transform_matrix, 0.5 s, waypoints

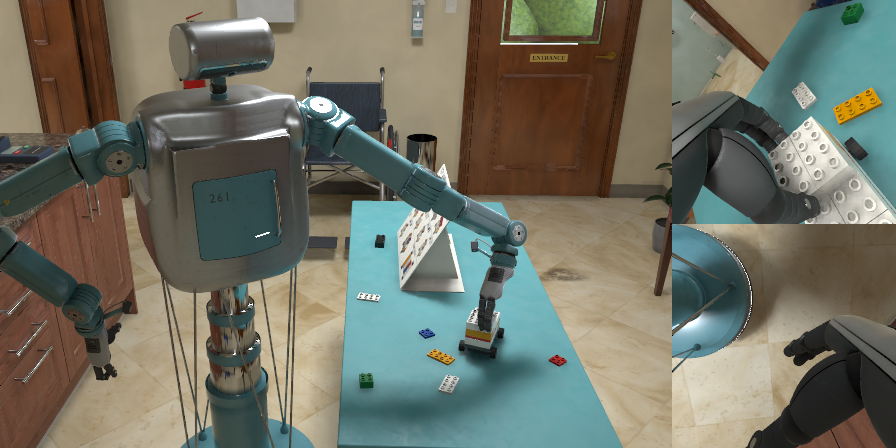R -4 -304 766, -73 41 -55, 45 -33 -83, 96, tips 15 -12 123, 21 106 124, 4 106 125. L 372 549 817, 1 1 -100, -62 78 0, 57, tips 16 -11 124, 21 -83 125, 4 -84 125. Base. Camera 1472 -440 1707, -82 42 -40, 46 89 0
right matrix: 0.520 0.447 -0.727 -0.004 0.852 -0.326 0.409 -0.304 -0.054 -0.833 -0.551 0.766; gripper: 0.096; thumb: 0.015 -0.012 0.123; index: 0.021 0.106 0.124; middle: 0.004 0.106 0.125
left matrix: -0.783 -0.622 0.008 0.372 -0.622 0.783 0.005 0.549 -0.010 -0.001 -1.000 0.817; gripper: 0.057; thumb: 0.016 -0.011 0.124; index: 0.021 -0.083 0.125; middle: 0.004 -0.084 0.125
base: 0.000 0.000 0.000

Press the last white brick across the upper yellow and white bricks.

right matrix: 0.520 0.447 -0.728 -0.003 0.852 -0.327 0.408 -0.303 -0.056 -0.833 -0.551 0.767
left matrix: -0.784 -0.620 0.011 0.375 -0.620 0.785 0.003 0.550 -0.010 -0.004 -1.000 0.813; gripper: 0.043; thumb: 0.019 -0.051 0.114; index: 0.020 -0.057 0.120; middle: 0.005 -0.071 0.123
